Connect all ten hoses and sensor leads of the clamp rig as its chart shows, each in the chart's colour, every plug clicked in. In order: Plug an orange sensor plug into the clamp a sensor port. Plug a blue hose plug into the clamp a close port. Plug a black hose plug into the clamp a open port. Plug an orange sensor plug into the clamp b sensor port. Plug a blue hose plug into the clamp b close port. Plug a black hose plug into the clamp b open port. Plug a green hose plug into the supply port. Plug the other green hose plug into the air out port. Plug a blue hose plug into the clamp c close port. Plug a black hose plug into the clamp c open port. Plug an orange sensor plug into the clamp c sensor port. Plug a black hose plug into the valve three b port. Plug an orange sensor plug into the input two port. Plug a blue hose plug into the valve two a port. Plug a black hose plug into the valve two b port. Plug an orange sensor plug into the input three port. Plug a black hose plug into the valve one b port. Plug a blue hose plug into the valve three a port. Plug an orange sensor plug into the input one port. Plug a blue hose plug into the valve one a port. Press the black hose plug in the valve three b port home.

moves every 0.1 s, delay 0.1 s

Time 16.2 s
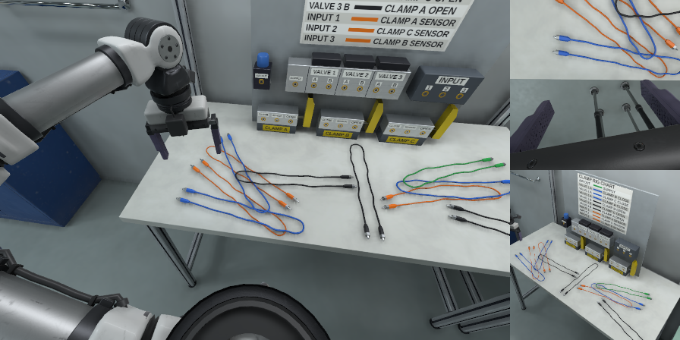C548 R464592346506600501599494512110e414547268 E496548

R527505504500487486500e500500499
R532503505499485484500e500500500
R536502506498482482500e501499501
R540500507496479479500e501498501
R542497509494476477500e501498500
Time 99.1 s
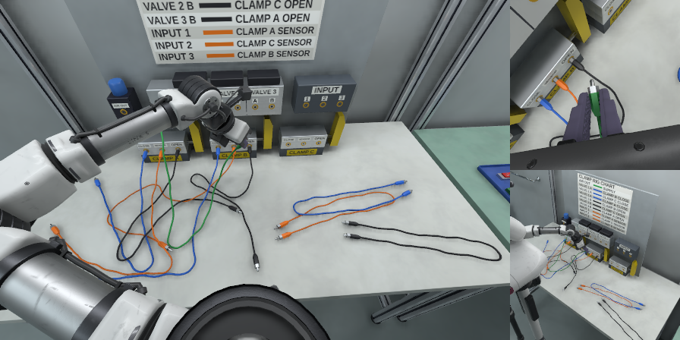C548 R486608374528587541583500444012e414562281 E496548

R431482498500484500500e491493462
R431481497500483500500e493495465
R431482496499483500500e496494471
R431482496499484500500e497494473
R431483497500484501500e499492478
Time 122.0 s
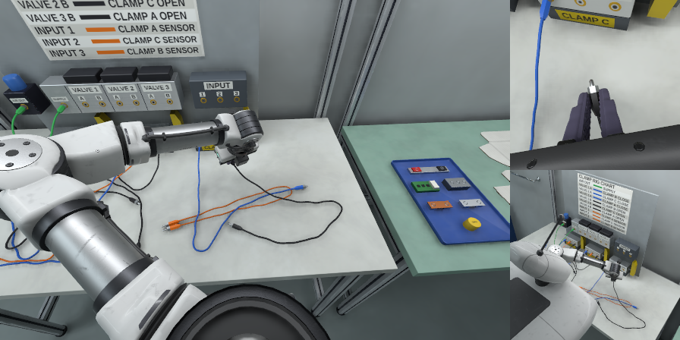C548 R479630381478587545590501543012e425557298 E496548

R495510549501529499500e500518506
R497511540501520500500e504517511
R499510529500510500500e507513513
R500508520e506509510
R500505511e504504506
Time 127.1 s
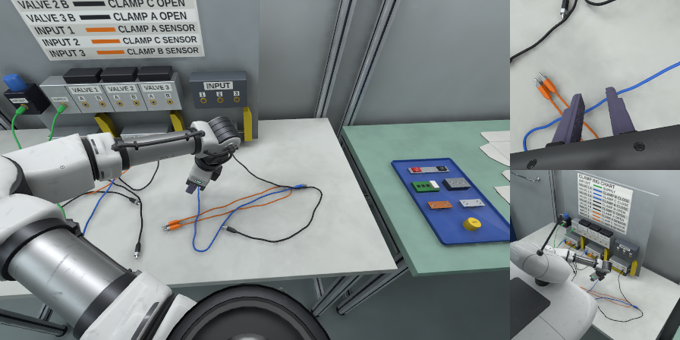C548 R450632351450587504506499600028e418556287 E496548

R481517464499468500500
R486516474499479500500
R490514482499488500500
R495508490
R498503496
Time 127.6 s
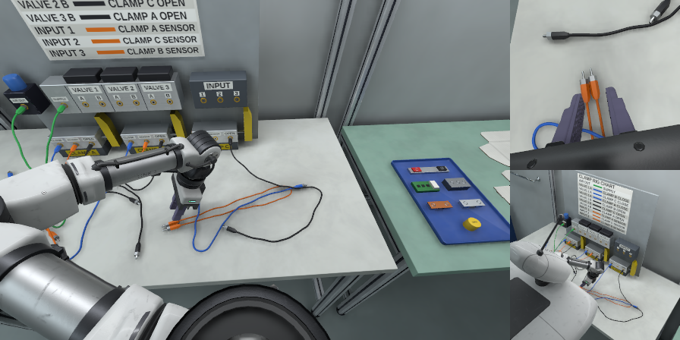C548 R441640335454587480460500592028e414562279 E496548

hold
hold
R494502500e500497498
R488504499500501500500
R482506498
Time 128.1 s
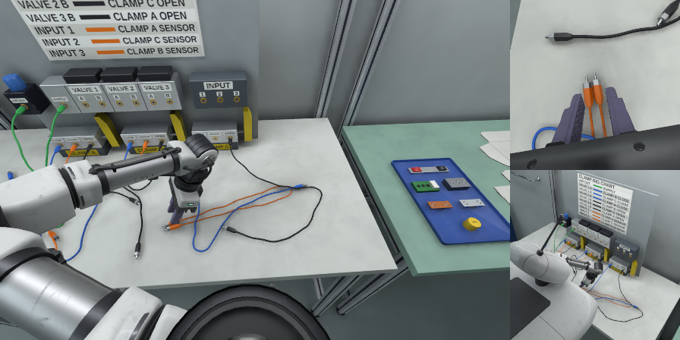C548 R439641334454586479459500591028e413562278 E496548

R480508498501502500500
R480512499
R483514499500502500500
R489514499
R496513499
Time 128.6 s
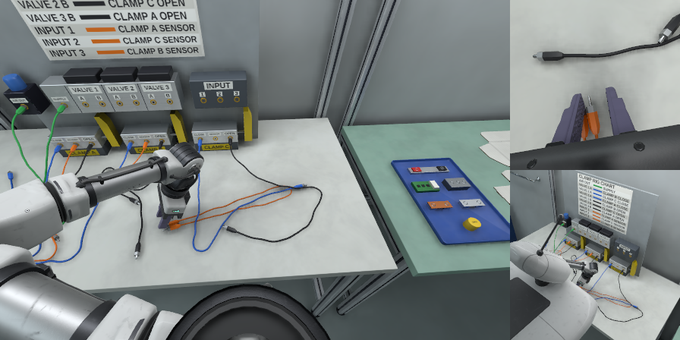C548 R430646333454587481461500592028e411564273 E496548

R502508492e499501497
R506504486e499496494
R506503486e498498492
hold
R500503501
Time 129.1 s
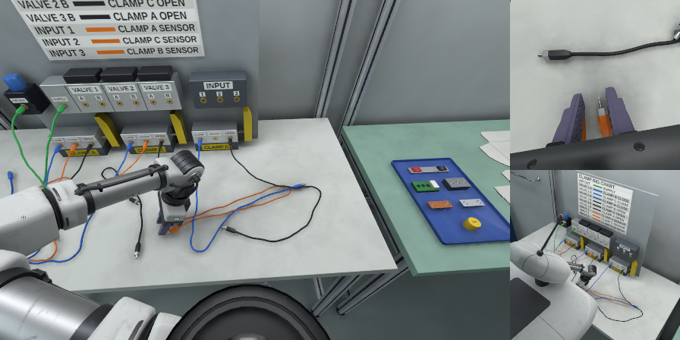C548 R431648329453586481462500592028e411564272 E496548

R498503507
R504503509
R511503509
R517502508
R518503506
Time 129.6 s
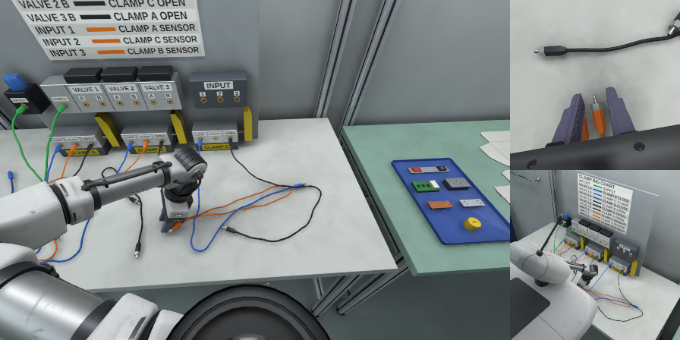C548 R434648332453586480462501592028e412565276 E496548

R513503503
R507503501
hold
hold
R502503501
R502503502501499499472
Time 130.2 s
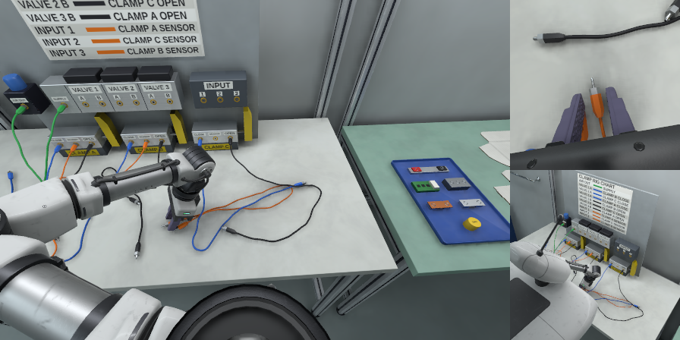C548 R437648333453586480462500592028e412566278 E496548

hold
hold
hold
R502502501
hold
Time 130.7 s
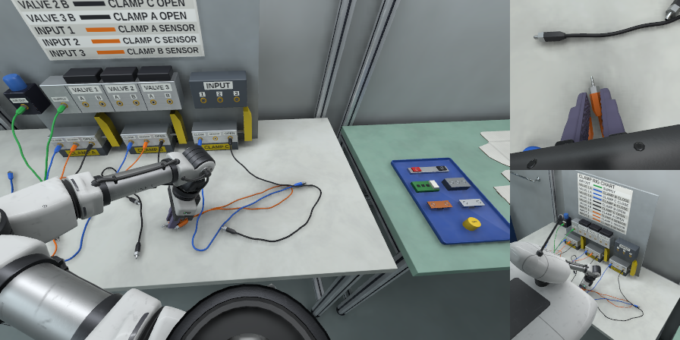C548 R437648333454586480461500592013e412566278 E496548

hold
hold
R501493502e501492500
R502482505501502500500
R505469513501513500500
R509463522500525500500
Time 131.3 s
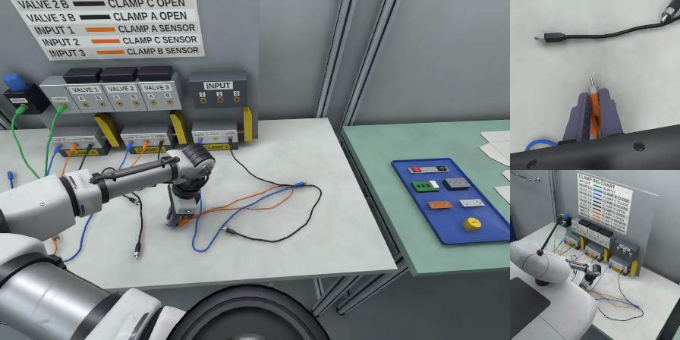C548 R438645333454587481462500592012e413564277 E496548

R514467534500536500500e508476506
R519476544500541500500e509482511
R523485550500544500500e508489513
R525490552501544500500e506496512
R525494552501544500500e504500510
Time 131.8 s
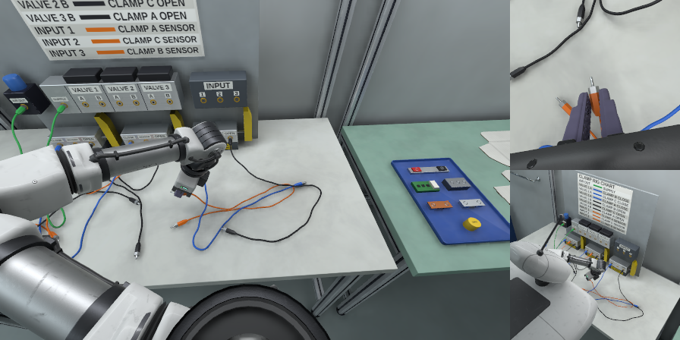C548 R445631351451587510520500598012e416554281 E496548

R525497552501544500500e503503509
R525499553501544500500e502507509
R524502552501544500500e501510508
R521504552501543499500e501513509
R517506550501541499500e501516510
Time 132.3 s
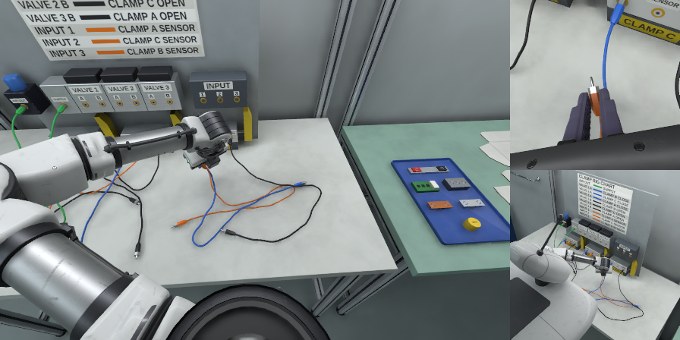C548 R458630377471586541582501557012e418556286 E496548

R512508547501535499500e503518514
R507510541501527500500
R502510532501515500500
R499508523
R499505512
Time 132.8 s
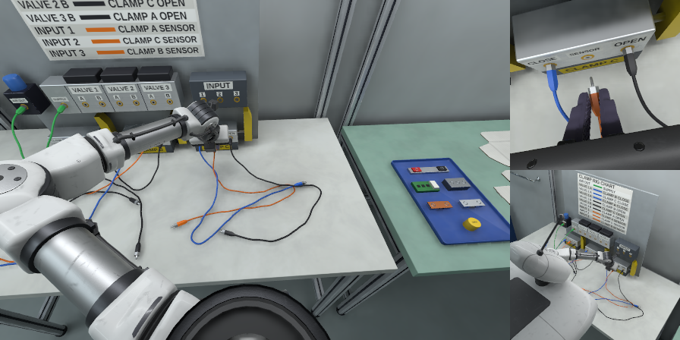C548 R463633399496586550600500507012e420564293 E496548

R499502505500500500500
hold
hold
hold
hold
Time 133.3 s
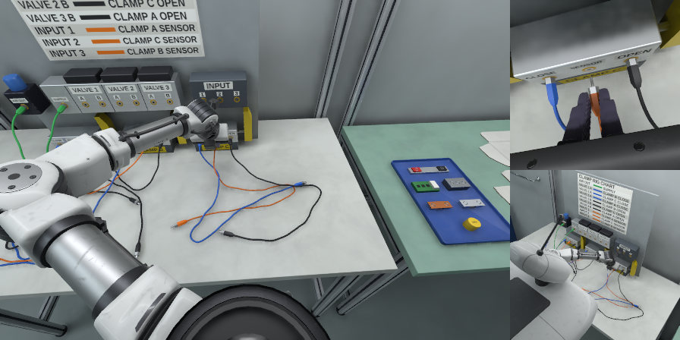C548 R463634402497586551600500507012e421566295 E496548

hold
R500500503
R499500506
R499500507
R498500506
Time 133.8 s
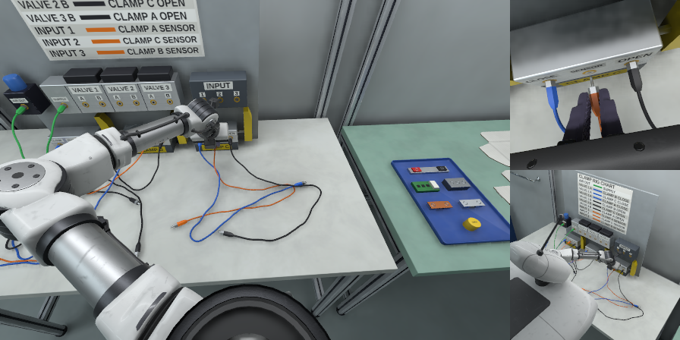C548 R463634404497586550600500507012e421566296 E496548

R499500506
R500500507
R499500510e505498507
R499500512
R498501513502500501500
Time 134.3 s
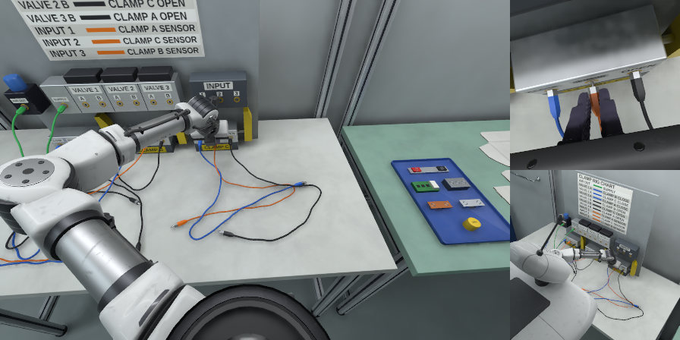C548 R463634407497587550600500507012e423567299 E496548

R498501513
hold
hold
R499501508
R499501507
R499501503
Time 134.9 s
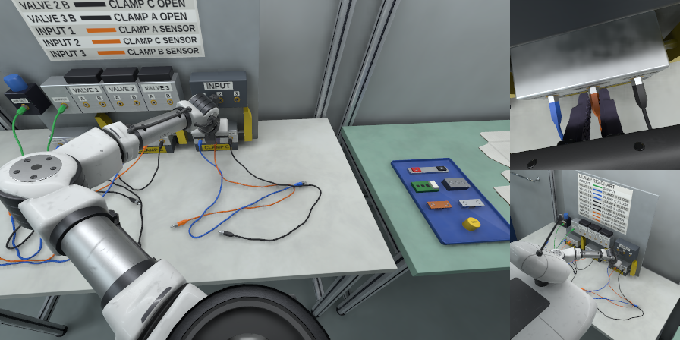C548 R462635409496587550600500507012e424567301 E496548

R500501498
hold
R500501498
hold
hold
R500501498500500500516
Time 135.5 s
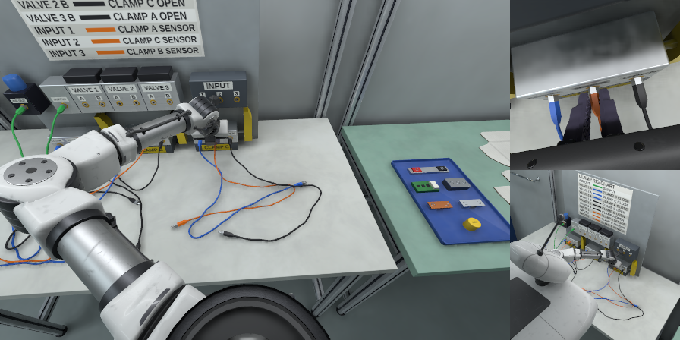C548 R462635408496585552600500507012e423567299 E496548

hold
hold
hold
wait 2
R500498498
R500493491
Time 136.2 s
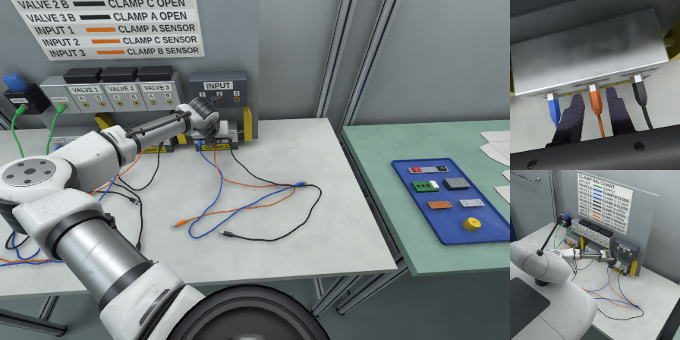C548 R462635407496585552600500507028e423567299 E496548

R500487481500501500500
R498480469500508500500e485484470
R493477461500518500500e480484457
R484480460500528500500e476497448
R476488463499536500500
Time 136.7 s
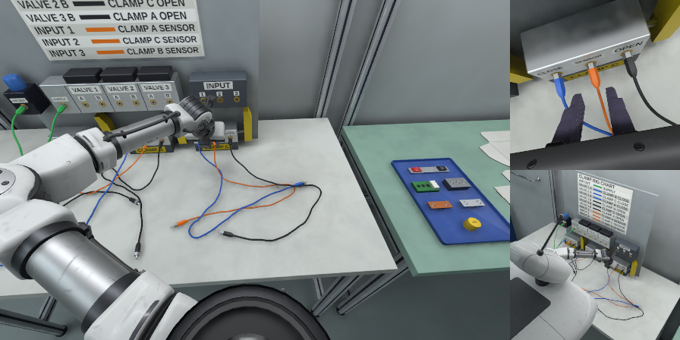C548 R461628396501585552600501496028e417562288 E496548

R469495468499539499500e480537456
R466499472499539499500e486547467
R463503473500540500500
R460505473500543500500
R456506473500544500500
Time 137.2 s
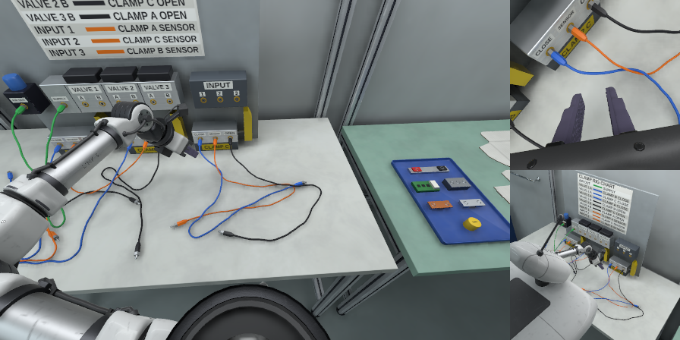C548 R447624380532586540577501437028e409576268 E496548

R455507473499545500500e504514511
R455508472499544501500e505505519
R454509471499544501500e506494524
R454512472499544501500e508492529
R453514473500544501500e510492531
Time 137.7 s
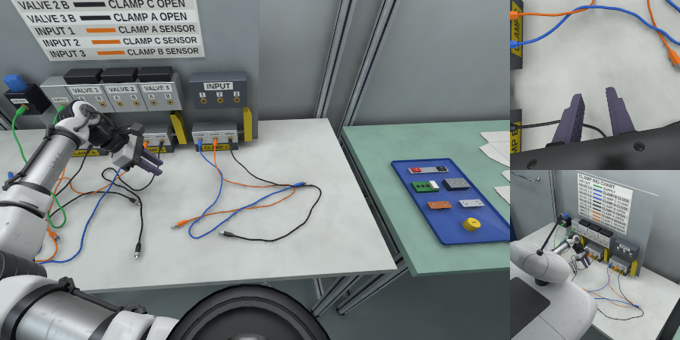C548 R424628366551586507512501401028e410584273 E496548

R458519475500540501500
R463523479499533501500
R472524485499523502500
R480522490499513502500
R488515494
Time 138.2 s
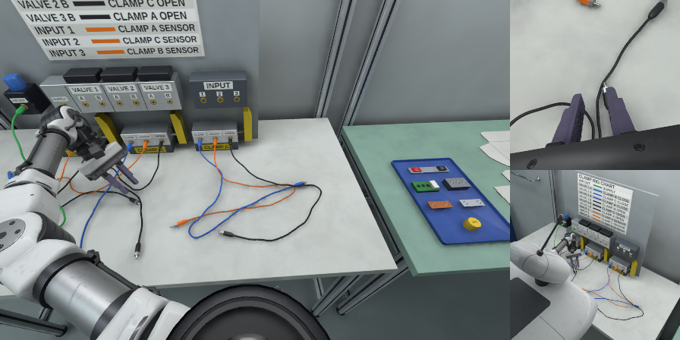C548 R405637355545586477453501412028e415583285 E496548

hold
R499502500
hold
R500500500500500500500
R500501500500500500487
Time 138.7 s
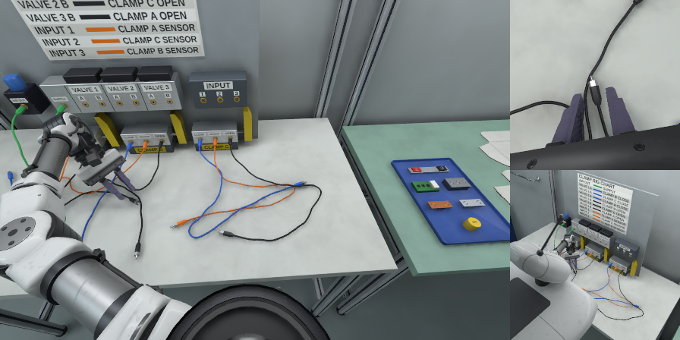C548 R402641354543587475449500414028e415585287 E496548

R502505500500499500500
R504509499500497500500
R505513498500496500500
R505514498e498505492
R504513499500498500500e499503496
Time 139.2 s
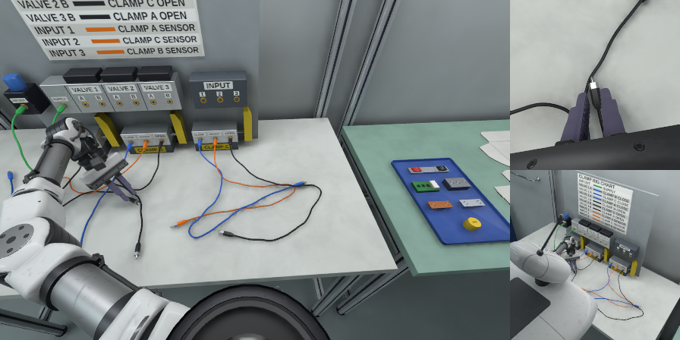C548 R403645353544587476453500412015e415587285 E496548

R502508499
R500504497
R498502496
R498503496
R499504497
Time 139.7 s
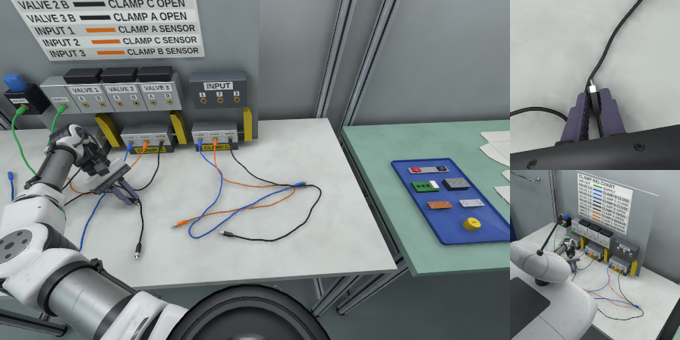C548 R404648352544587477454500411016e414588283 E496548

R499504498
R499504498500501500484
hold
hold
R500504499
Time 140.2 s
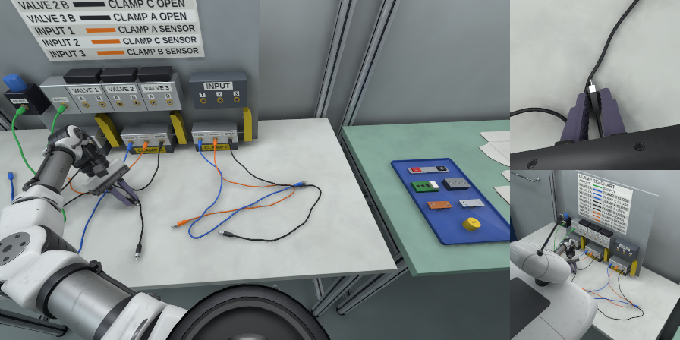C548 R404648352545587478453502412013e414589282 E496548

hold
hold
hold
R500494499
R501482500498498501500
R505465505499490500500
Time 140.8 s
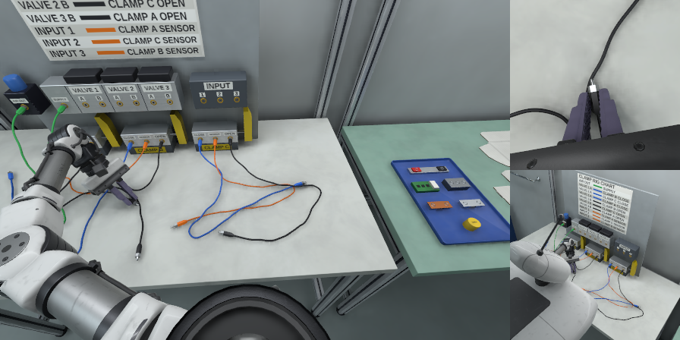C548 R404646351544587477453501412012e414588282 E496548

R509453509500481500500e493480487
R514450515500470500500e492479478
R518453520500462500500e491482475
R522458524500457499500e491485473
R523462526500456499500e493486473
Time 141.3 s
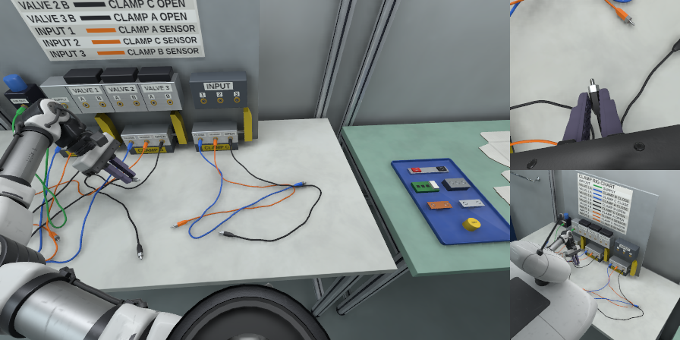C548 R410625358549587498496500400012e411579275 E496548

R524463528501456499500e494482476
R524465528501457499500e496481479
R524465528501457500500e498475483
R524468528500457500500e502468488
R523469530500457499500e506459496
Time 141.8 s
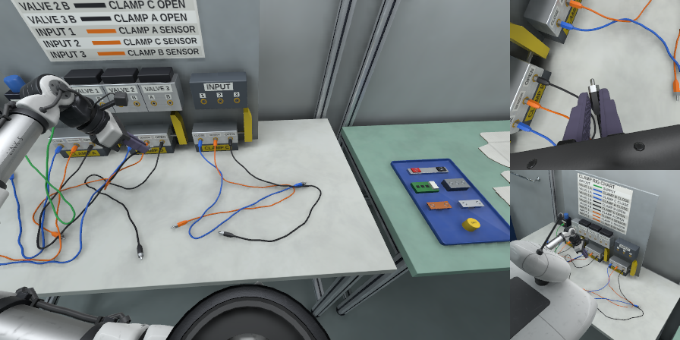C548 R422608372537587533566500425012e408571264 E496548

R522471532500457499500
R519474535500457500500
R517480536500459500500e515466526
R511489537501465500500e514482533
R506497536501472500500e511499536
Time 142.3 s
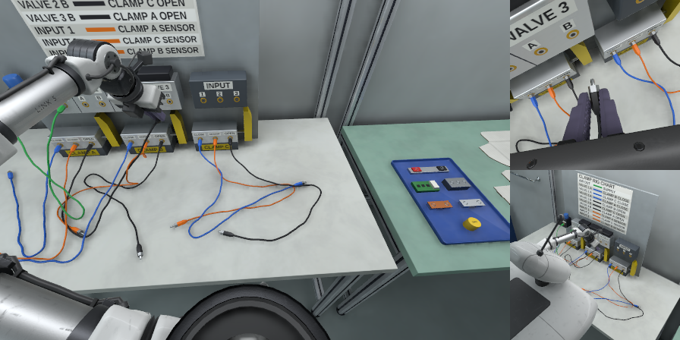C548 R432594388507587549599500487012e413550268 E496548

R500504530500483500500
R499506523
R498505512
hold
hold
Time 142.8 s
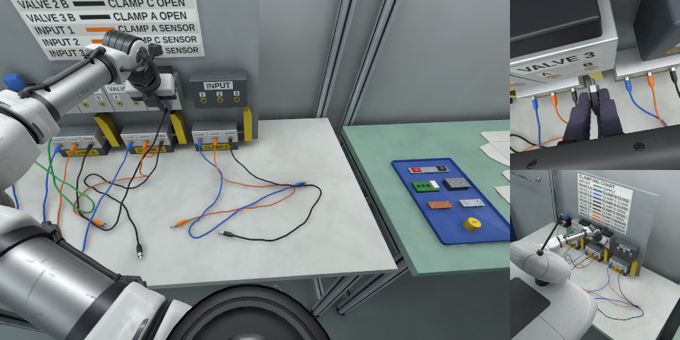C548 R433596400497587550600500507012e418551282 E496548

hold
hold
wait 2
R501500503
R501500506
R501501508
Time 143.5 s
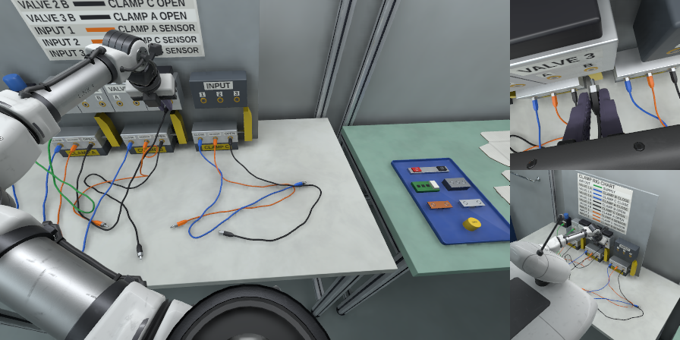C548 R433596401497587550600500507012e418551282 E496548

R499500507
R499500506
R500499506
R500500507
R499500509
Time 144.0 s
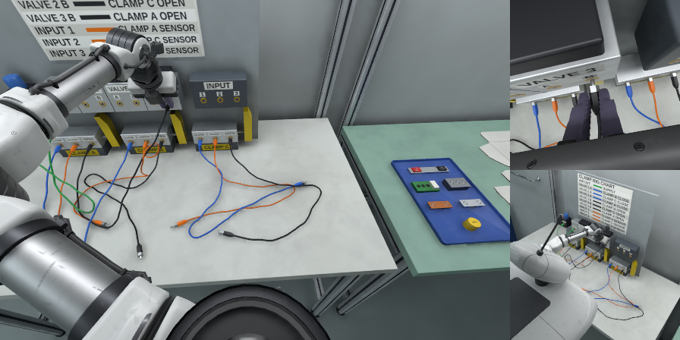C548 R433596404497587549600500507012e419552285 E496548

R499500511502500500500
R499501513503500501500
R499501512
hold
R499501508
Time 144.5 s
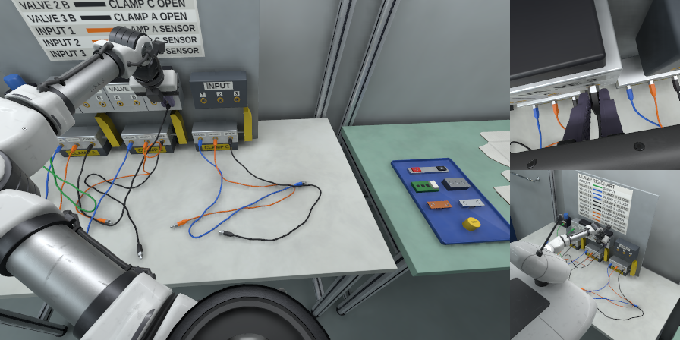C548 R433596406496587549600500507012e420553289 E496548

hold
hold
R499501503e498499495
R500501498e497496491
R500501497
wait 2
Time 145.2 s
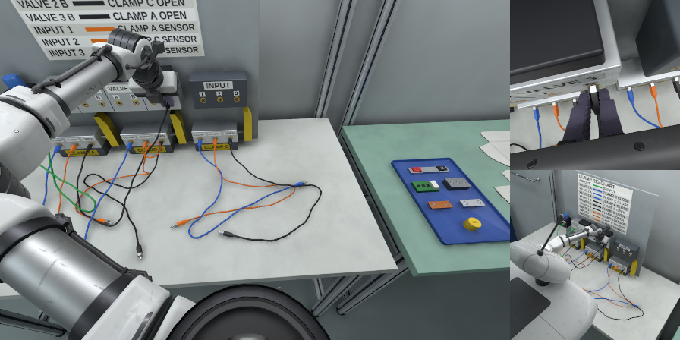C548 R433596405496586552600501507012e419551286 E496548

R500500498499500499516
hold
hold
hold
hold
hold
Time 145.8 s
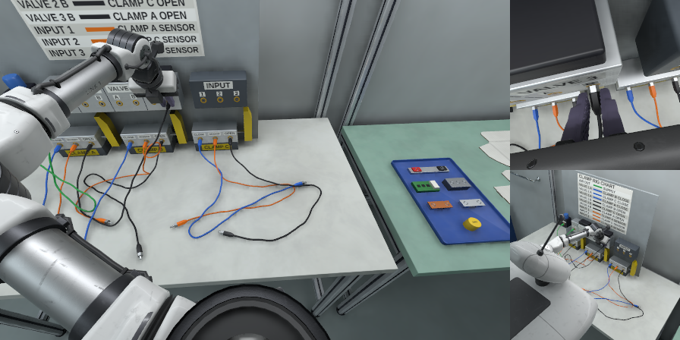C548 R433596405497586551600500507022e419552286 E496548

R500499498
R501494492
R501487482500498500500
R502484467500491500500e492489472
R504488455500482500500e488497466
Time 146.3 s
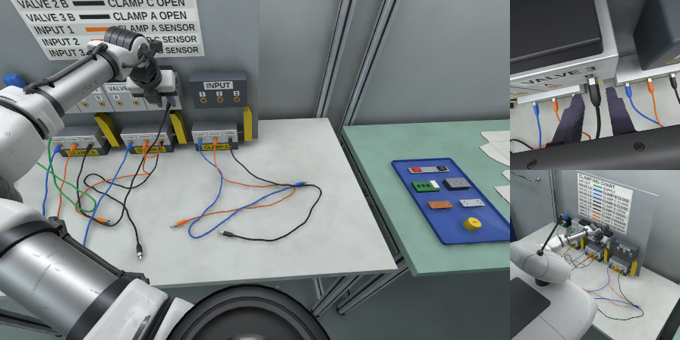C548 R433594402496586551600500508028e418550283 E496548

R506504449500470500500e489500469
R507522448499461500500e491507479
R509536451499456499500e496506493
R509542453499455499500e501502504
R509544455499454500500e504498512
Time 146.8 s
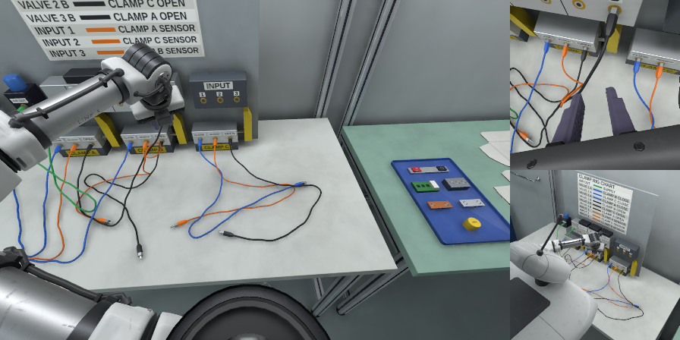C548 R436598378472586542583500556028e414550271 E496548

R510545455499454500500e505502519
R511546455499454499500e504510522
R512547455499455499500e504512522
R513546454499455499500e504512520
R513543455499456500500e502516517
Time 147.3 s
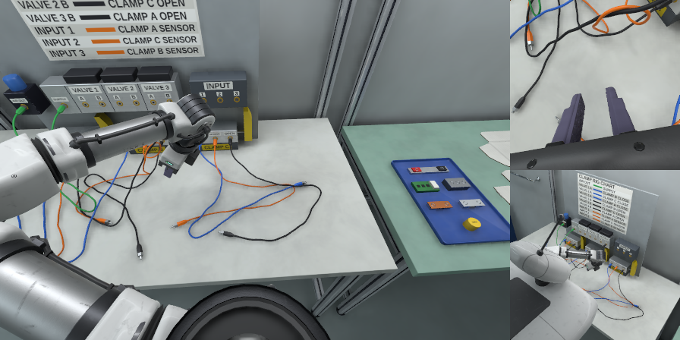C548 R440621355451587510519499598028e416553278 E496548

R513537459499461500500e499521512
R512532465499468500500e496522505
R509524473500479499500e498517502
R506517481500489499500
R503509489500496500500
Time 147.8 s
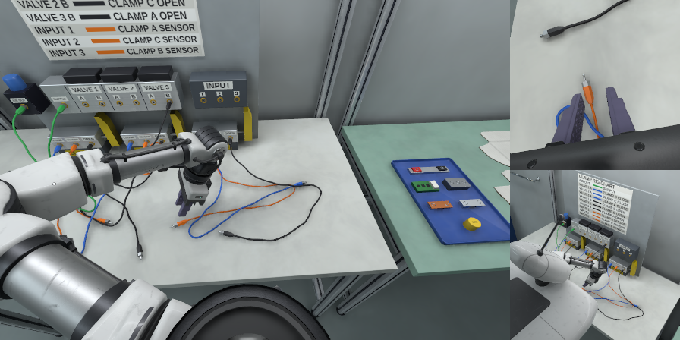C548 R446638336454587480460500592028e415562283 E496548

R502504496
hold
hold
hold
R497505499
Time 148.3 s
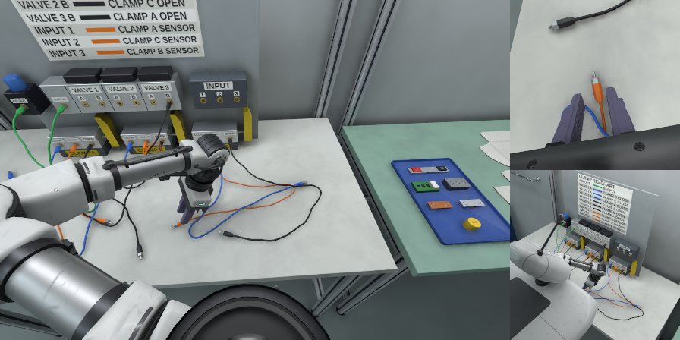C548 R447641334455587479457500590028e415563283 E496548

R494510498500499500500
R492516497
R493517498
R495515498
R497510499
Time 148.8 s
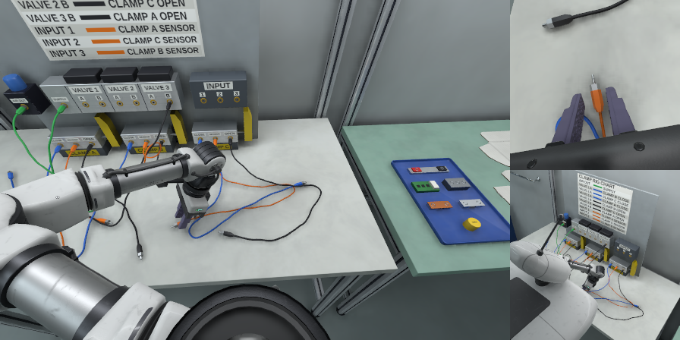C548 R444647333455586478456500590028e414566282 E496548

R499505500
R499502500
hold
R500500500500500500471
hold
hold
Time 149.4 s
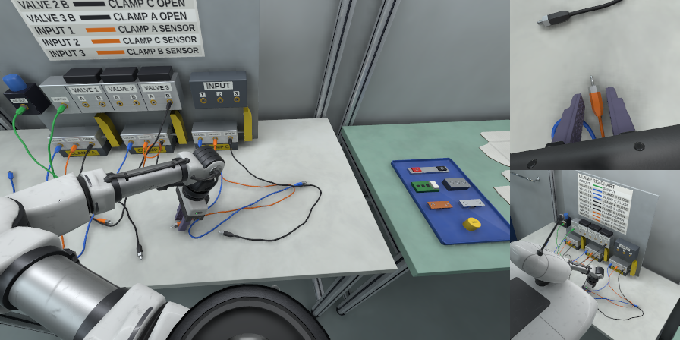C548 R444649333455587478456500590028e414568282 E496548

hold
hold
hold
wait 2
R500489501
R501477503500502500500e502486499
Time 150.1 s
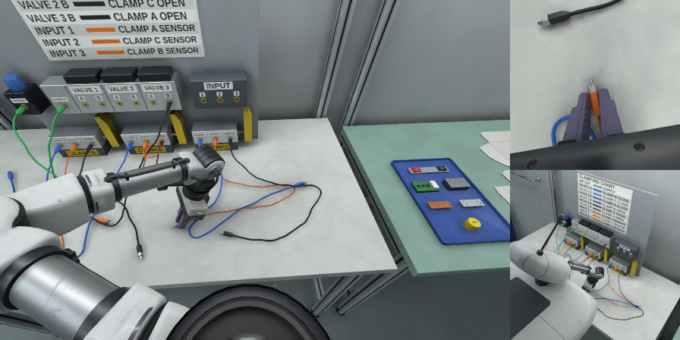C548 R444649333455587478456500590012e414568282 E496548

R504462511500513500500e505474500
R508454520500525500500e506468499
R513450532500536500500e508468501
R517452540500541500500e509471503
R521455546500544500500e509476504
